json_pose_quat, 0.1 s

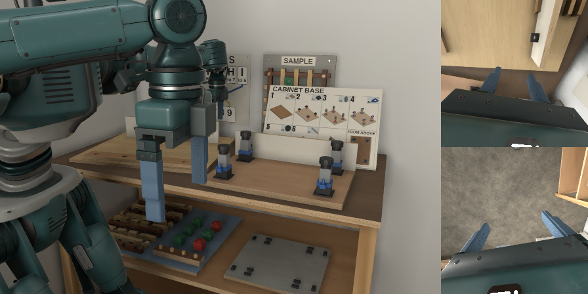R 503 -264 272, 0 0 -100, 0 100 0, 110. L 153 744 137, -1 0 -100, 8 100 0, 56. Base. Camera 711 -660 462, -35 89 -29, 93 36 0
{"right": {"position": [0.503, -0.264, 0.272], "rotation": [0.001, 0.000, -1.000, 0.000], "gripper": 0.110}, "left": {"position": [0.153, 0.744, 0.137], "rotation": [0.005, -0.039, -0.999, 0.001], "gripper": 0.056}, "base": [0.000, 0.000, 0.000]}

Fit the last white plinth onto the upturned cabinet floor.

{"right": {"position": [0.502, -0.264, 0.273], "rotation": [0.000, 0.000, -1.000, 0.000]}, "left": {"rotation": [0.004, -0.039, -0.999, 0.001]}, "base": [-0.052, 0.001, -0.001]}
